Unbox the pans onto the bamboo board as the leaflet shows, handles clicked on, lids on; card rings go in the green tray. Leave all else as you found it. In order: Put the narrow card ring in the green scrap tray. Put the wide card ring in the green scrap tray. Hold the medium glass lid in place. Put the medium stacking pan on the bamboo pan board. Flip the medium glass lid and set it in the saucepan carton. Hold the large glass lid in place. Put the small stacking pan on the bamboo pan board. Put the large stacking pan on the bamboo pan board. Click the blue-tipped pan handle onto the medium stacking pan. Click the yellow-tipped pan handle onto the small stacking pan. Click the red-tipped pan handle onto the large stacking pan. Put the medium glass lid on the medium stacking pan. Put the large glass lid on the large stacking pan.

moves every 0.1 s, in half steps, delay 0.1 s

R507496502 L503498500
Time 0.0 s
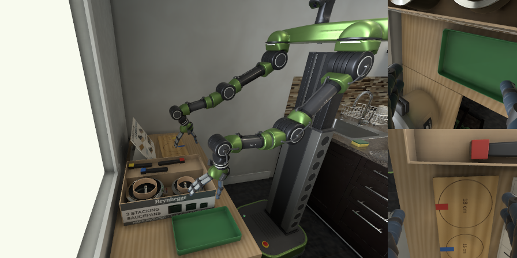C524 R492646512500600500406500465126t500425646i512574647m488574647e553559531 L518644395455588483582548530126t500575645i512426647m488426647e610581430

B503501499
B509503497
B518505495
B526507492
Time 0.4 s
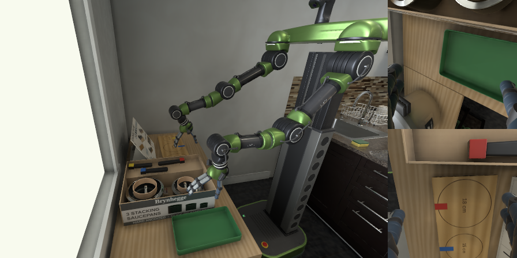C524 R491646512500600500406500466126t500425646i512574647m488574647e552558530 L515644395455588484583548530126t500575645i512426647m488426647e608581429

B533509490
B539511488
B543512487
B544512487
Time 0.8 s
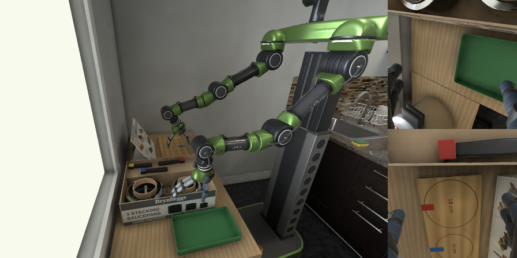C524 R477646508500600500405500469126t500425646i512574647m488574647e540558525 L498644391455588485584548527126t500575645i512426647m488426647e593581422

B544511487
B542511487
B538510488
B532509490
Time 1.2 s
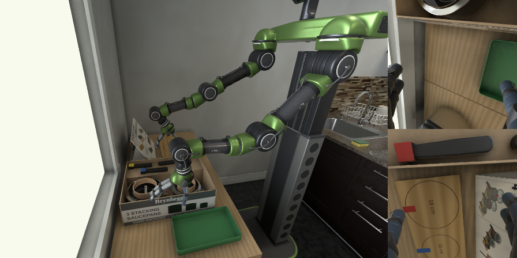C524 R459646504500600500404500473126t500425646i512574647m488574647e522559518 L475644386454588487585548523126t500575645i512426647m488426647e570582412

B525507492
B517505495
B509502498
hold
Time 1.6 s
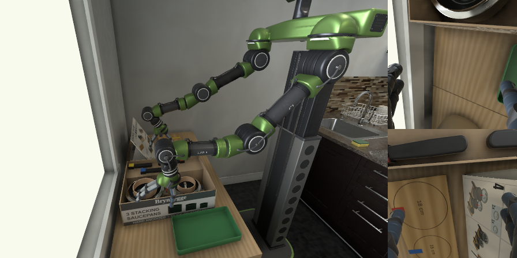C524 R452647503501600500403501475126t500425646i512574647m488574647e516559516 L466644384454588488585547522126t500575645i512426647m488426647e562582409

hold
hold
hold
hold
